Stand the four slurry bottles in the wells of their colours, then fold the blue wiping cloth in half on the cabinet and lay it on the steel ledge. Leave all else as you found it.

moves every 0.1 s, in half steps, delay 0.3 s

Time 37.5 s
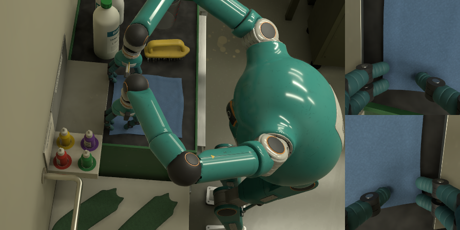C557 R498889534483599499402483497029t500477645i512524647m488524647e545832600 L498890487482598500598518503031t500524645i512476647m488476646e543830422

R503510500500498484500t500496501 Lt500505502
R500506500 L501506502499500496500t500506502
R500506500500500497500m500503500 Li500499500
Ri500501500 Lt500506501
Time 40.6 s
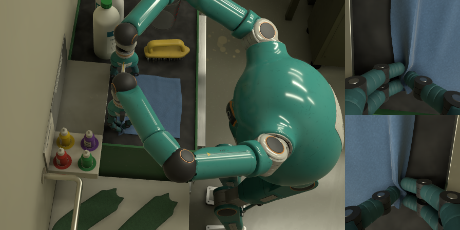C557 R499890534499600500400499497000t500489646i512506647m488506647e543834596 L500891487499600500600501504000t500510646i512494647m488494647e541833425

R544436500499500518500 L544438500501500520500m500513494
R554426500500500523500 L555430502499500521500
R565440501500500523500e542454533 L565440501499500521500
R575458504499500518500e543460534 L574458502498500520500
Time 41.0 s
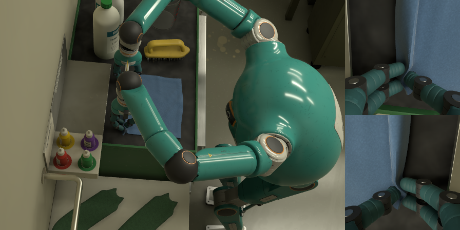C557 R502886534495600500400495497000t500490646i512505646m488506647e545832598 L502887488495600500600505503000t500510645i512494647m488495647e543830423

R584484502500500516500 L579484503498500517500e535468480
R587510502500500513500 L582510503500500513500
R581534502499500511500 L577536502500500510500
R570550500499500511500 L568552502500500510500
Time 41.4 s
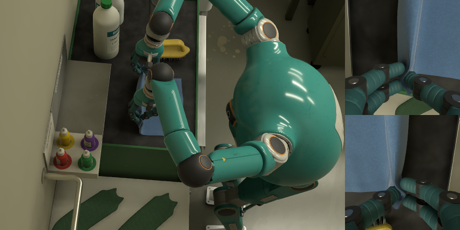C557 R516873535478598499403478497000t500490646i512506646m488506647e554822606 L516874488478598499597522503000t500510645i512494647m488494647e551822417

R550556501501500507500 L551556503499500508500
R534550501501500504500 L534550501499500506500
R518530501 L517530502
L504510499
